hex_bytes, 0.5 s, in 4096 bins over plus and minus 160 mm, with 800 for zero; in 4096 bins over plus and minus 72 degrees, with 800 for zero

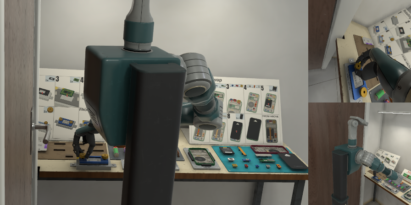R -193 725 1658, -2 100 2, -88 -3 48, 16, tips 15 32 124, 24 64 126, 6 62 124, -10 43 56, -22 42 51. Base. Camera 768, 3 29 96, 100 -9 0

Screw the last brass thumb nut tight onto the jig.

7F780D7F08067CEE74FDE7F37D2810800800800801818814800800800800800800800800800
